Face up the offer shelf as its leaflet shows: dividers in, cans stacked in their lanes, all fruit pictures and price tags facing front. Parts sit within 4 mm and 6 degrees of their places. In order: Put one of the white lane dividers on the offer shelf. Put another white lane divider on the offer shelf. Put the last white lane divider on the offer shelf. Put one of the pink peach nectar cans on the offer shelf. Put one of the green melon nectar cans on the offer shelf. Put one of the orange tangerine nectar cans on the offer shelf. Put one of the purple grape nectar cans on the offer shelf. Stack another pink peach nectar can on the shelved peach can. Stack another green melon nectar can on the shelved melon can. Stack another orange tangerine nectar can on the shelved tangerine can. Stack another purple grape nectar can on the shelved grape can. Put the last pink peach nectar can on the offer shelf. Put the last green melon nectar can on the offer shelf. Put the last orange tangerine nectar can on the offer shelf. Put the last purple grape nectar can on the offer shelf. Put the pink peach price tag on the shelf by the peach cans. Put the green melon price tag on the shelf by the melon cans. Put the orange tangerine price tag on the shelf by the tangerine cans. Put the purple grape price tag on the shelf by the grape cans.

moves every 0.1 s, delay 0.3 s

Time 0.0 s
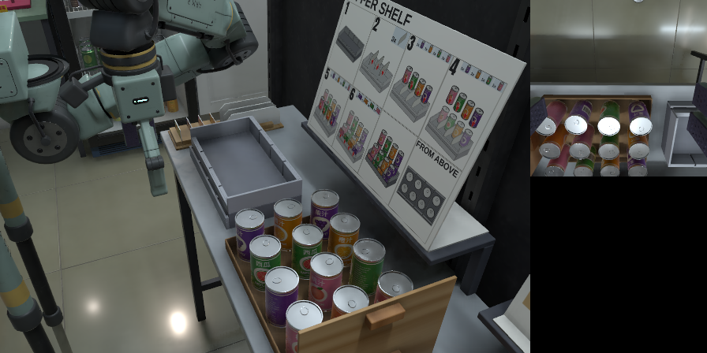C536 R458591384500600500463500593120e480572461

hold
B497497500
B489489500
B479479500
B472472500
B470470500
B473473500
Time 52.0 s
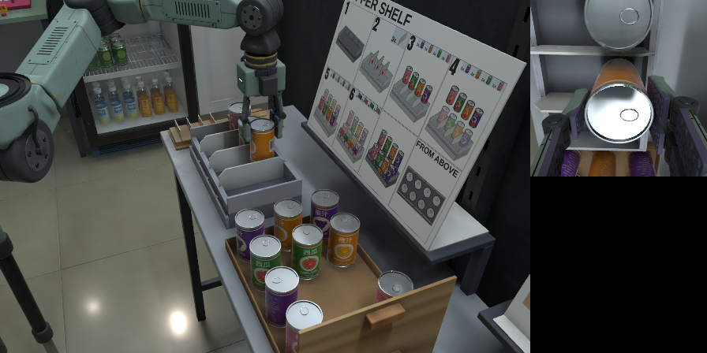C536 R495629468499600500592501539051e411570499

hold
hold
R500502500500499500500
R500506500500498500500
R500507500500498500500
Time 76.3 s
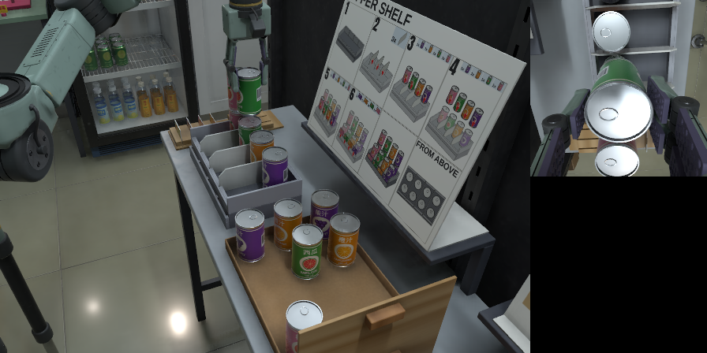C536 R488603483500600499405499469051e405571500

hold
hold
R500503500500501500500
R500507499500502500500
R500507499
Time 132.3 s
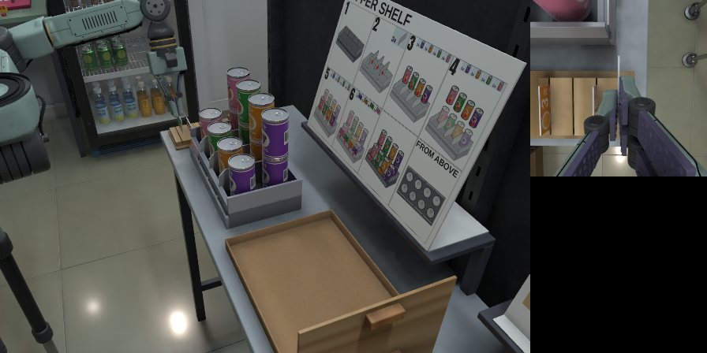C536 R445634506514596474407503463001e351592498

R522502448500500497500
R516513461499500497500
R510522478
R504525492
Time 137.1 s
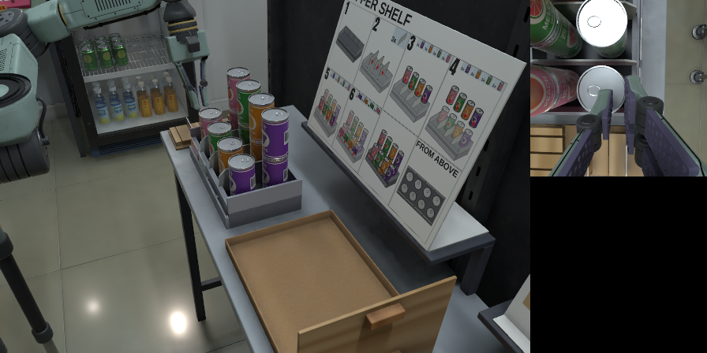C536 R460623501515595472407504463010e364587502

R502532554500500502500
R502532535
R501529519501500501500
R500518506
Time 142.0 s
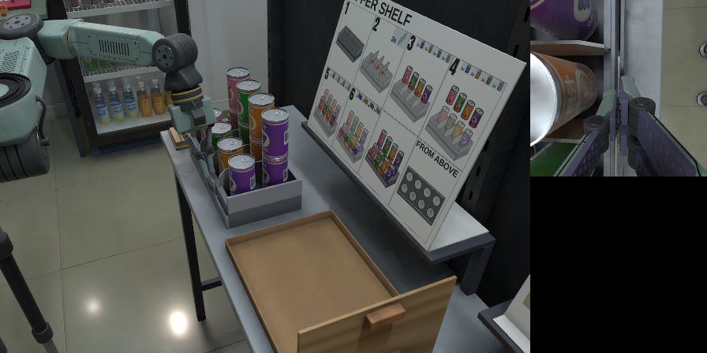C536 R466643459520595475408510463001e368589503

R500500500500500500505
hold
hold
hold
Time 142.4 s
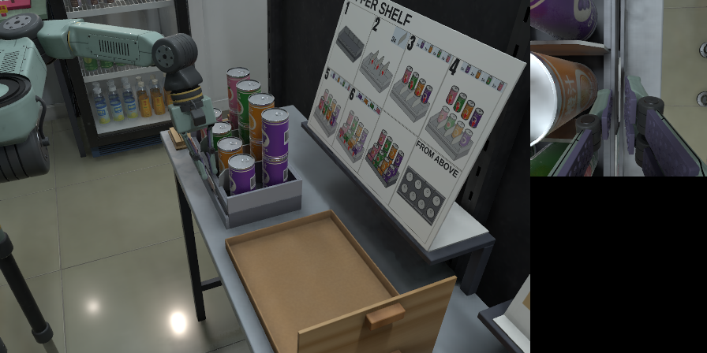C536 R466643459520595475408510463019e368589503

hold
hold
hold
R503498501
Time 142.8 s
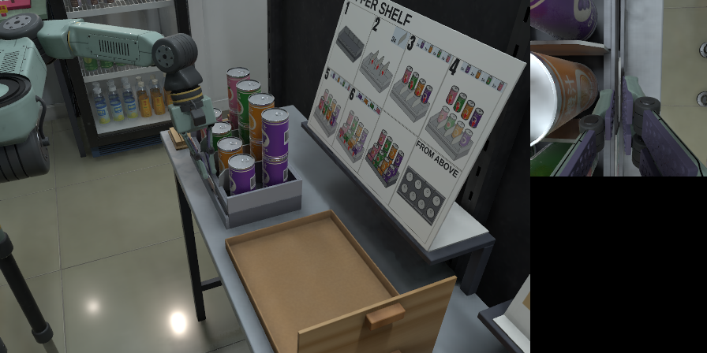C536 R466643459520595475408510463006e368589503

R506496502
hold
R501499501
R499499500
R498497500
R497492499
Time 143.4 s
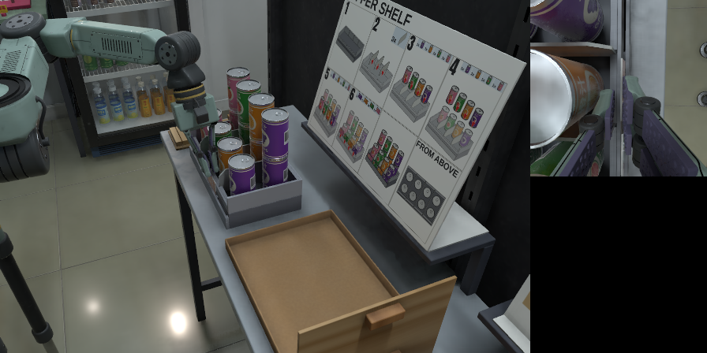C536 R467642460520595475408509463007e369588503

R496485499
R496477501
R495472507
R487476522500500501500
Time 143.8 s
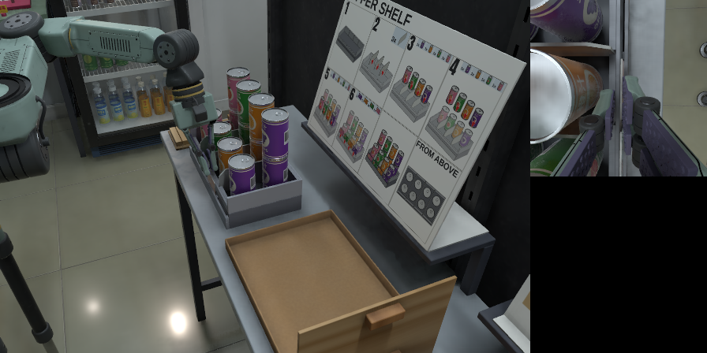C536 R466639459520595475408510463006e368587503

R477484539499500502503
R471494551498500502500
R470502558499500502503
R474506561499500503500e480509493
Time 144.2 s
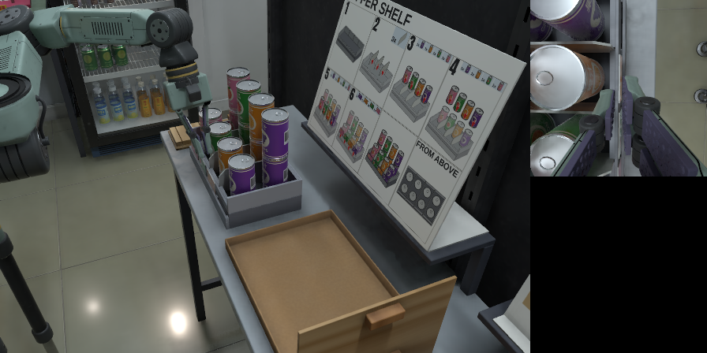C536 R462630465519595475408509463006e361585500

R478507564499500504500
R485506564499501504500
R491508567500500503503
R496512565500500503500
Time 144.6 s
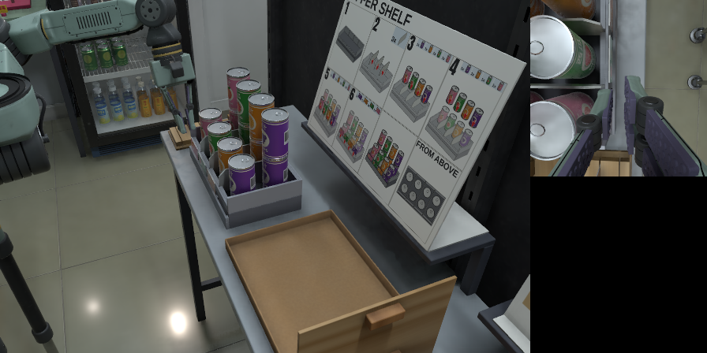C536 R450630489517595473407505462010e352590497

R497518559500500503500
R498523540
R499524521
R500517508
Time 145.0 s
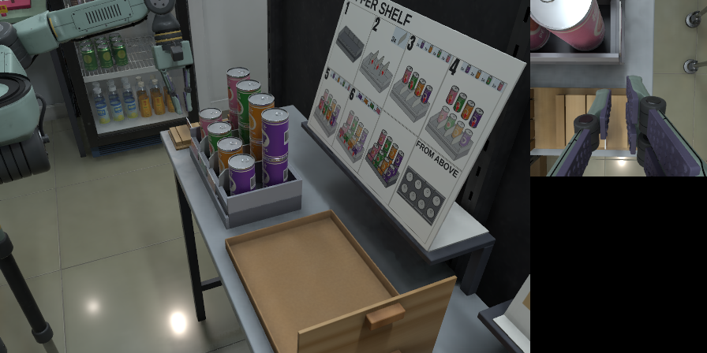C536 R446634516513595471407501463013e358593500

hold
hold
hold
R500508500
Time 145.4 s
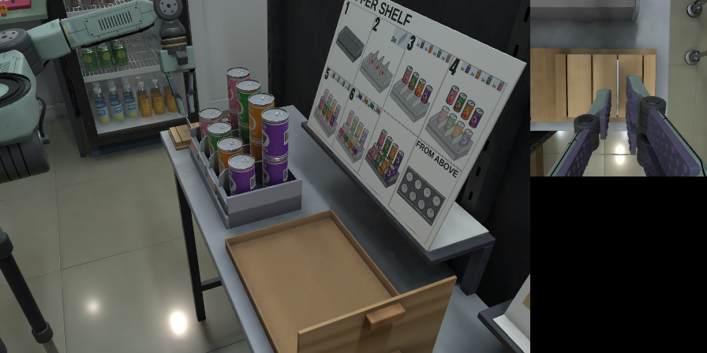C536 R446641524512595471407500463013e359596501

R500515500
R500517499
R501513500500500501486
R501508500
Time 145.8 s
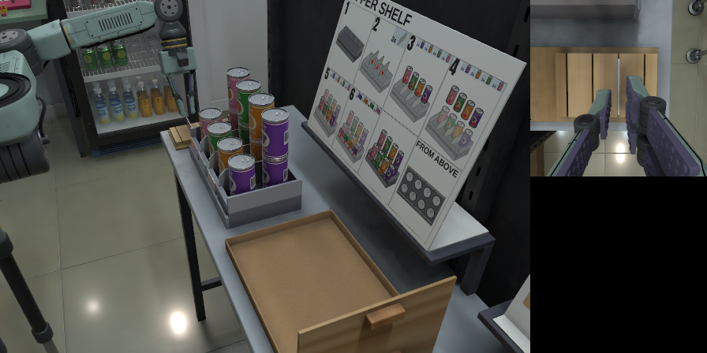C536 R446643524512595471407500463013e359598501

R500504500500500500500
hold
R500501500
hold
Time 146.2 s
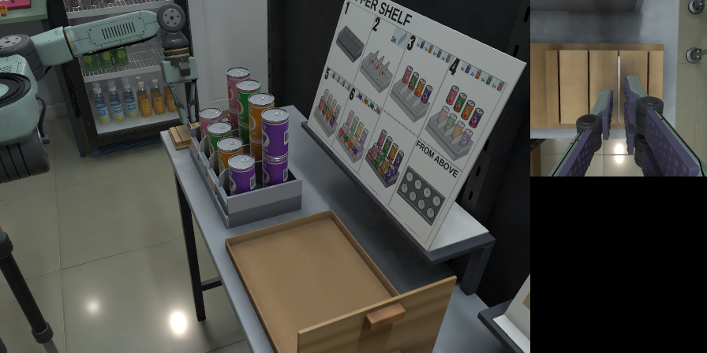C536 R446648524511595471407499463003e359600501

hold
R500487498
R499473493
R498468475501500499500
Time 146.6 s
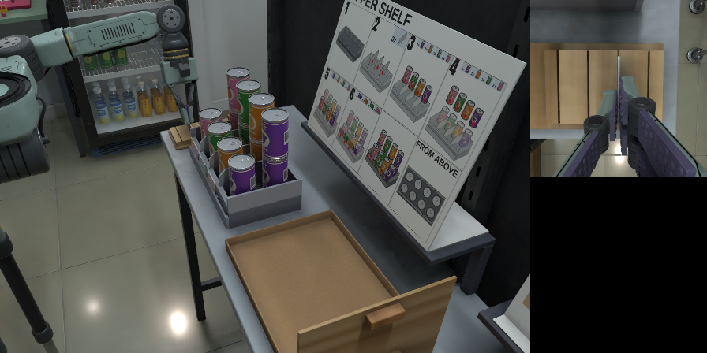C536 R446648524511595471407500463001e359600501

R496475455
R496483441500500499500e476491489
R497489436499500498500e478492489
R500492433499500498500
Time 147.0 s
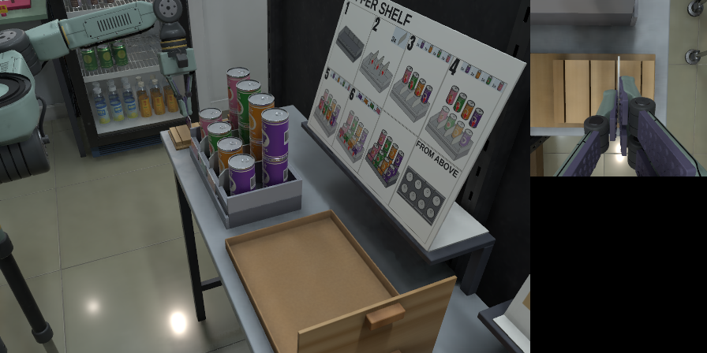C536 R446639517512595473407501463001e355594499

R504492433499500498500
R511492434500500498500
R518492435500500498500
R526493437499500498500
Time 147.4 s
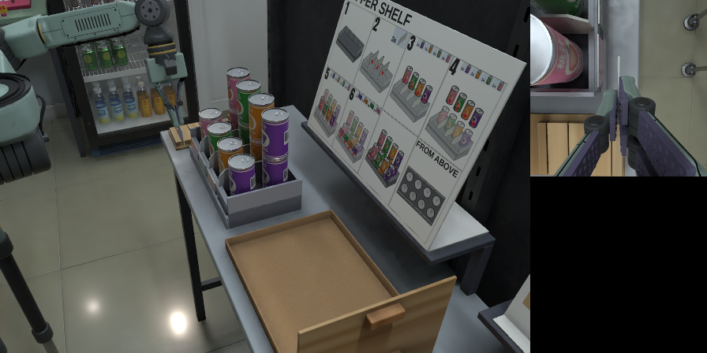C536 R445634491514595474407504463001e348591496

R533493441499500497500
R539494445e549478513
R541497448500500498500e556477511
R535507457500500498500e550486508
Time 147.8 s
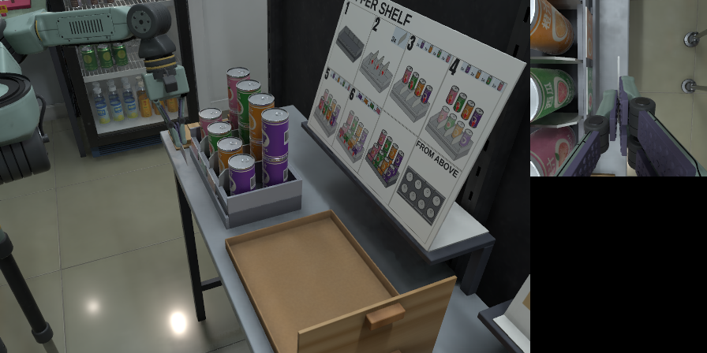C536 R454631465516595474408506462001e359585499

R527517468e539494505
R516524481499500498500e523501503
R506525493e508508503
R501517499
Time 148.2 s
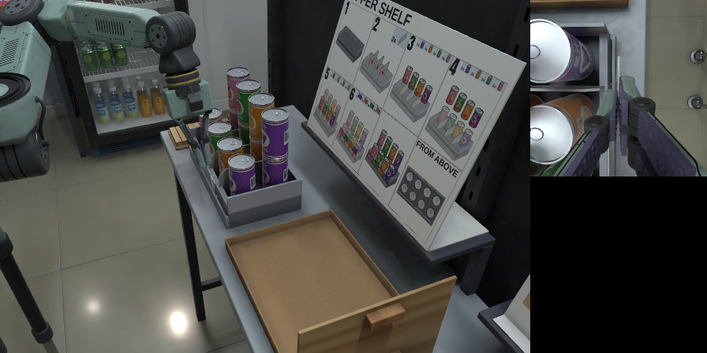C536 R469632445518595475408508463001e379578503

hold
R500501500
hold
hold
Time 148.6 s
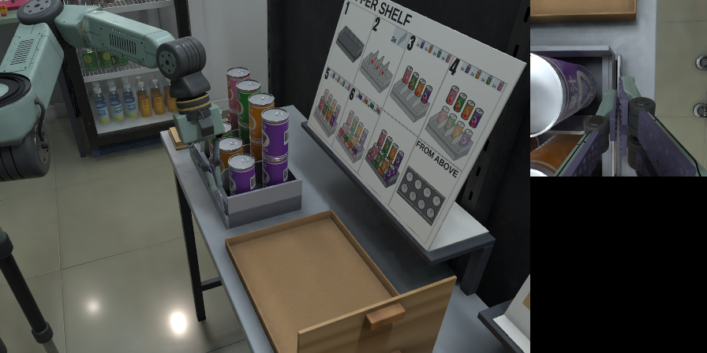C536 R471640442520595474408509463001e381580504

hold
R503502501
R504504501
R503506501
R501506500
R500505500
